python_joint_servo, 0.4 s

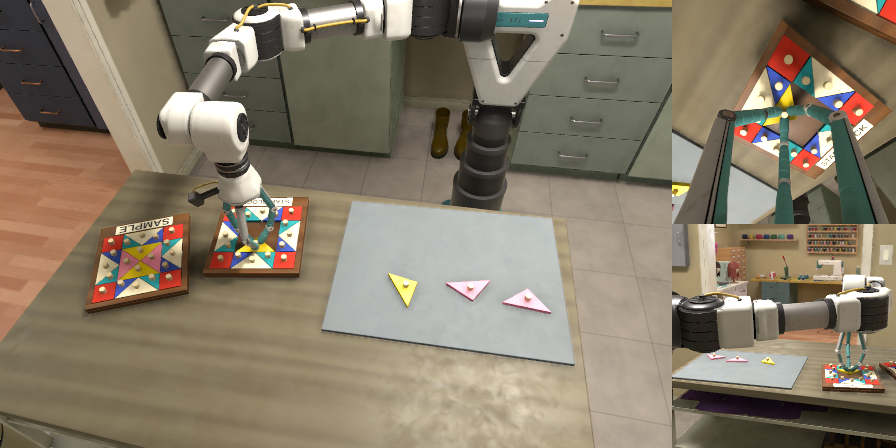R joints 101 67 -95 72 -89 92 -9, 582 -484 31, 0 -1 -100, -97 -25 0, 7, tips 0 -9 199, 9 5 199, -8 5 199. Torso joints 289. Base. Camera 1143 -126 758, -65 -21 -73, -23 97 -7
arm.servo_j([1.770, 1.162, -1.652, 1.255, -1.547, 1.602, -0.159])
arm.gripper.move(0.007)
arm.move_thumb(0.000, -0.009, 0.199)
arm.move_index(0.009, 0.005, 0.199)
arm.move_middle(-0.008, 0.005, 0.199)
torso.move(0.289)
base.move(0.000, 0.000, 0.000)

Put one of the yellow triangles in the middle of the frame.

arm.servo_j([1.768, 1.162, -1.652, 1.254, -1.547, 1.600, -0.159])
arm.gripper.move(0.013)
arm.move_thumb(0.000, -0.013, 0.199)
arm.move_index(0.013, 0.007, 0.200)
arm.move_middle(-0.011, 0.006, 0.200)
